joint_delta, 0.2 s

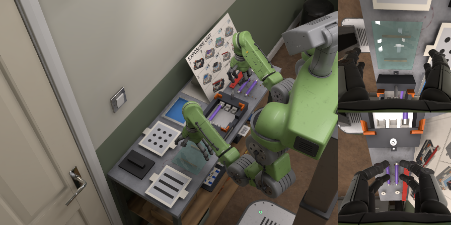R joints 23 -17 73 57 120 148 97, 457 -354 135, 1 1 -100, 100 1 1, 22, tips 18 -19 146, 18 19 147, -18 19 147, -18 -19 147. L joints -17 -18 57 73 120 147 -43, 445 89 89, 0 0 -100, 100 0 0, 126, tips 18 82 142, 18 -81 143, -18 -81 143, -18 81 143. Torso joints 789. Base. Camera -134 942 1562, 41 -50 -76, -82 -56 -7

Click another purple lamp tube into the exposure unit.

R565528443505538446476501t500500500i500499499m500499500r500500500 L500500501499499501500500t500499501i500500500m500500500r500499500 B500500500
